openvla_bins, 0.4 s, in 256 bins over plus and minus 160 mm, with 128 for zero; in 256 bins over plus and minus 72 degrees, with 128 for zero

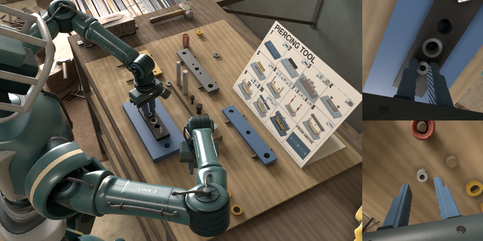R 54 154 1172, 2 65 76, 100 3 -4, 33. L -111 -28 1337, 4 68 74, -74 51 -43, 16. Base. Camera 1065, -1 -65 -76

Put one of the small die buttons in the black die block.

128 142 145 129 127 129 76 128 128 128 128 128 128 0 128 128 128
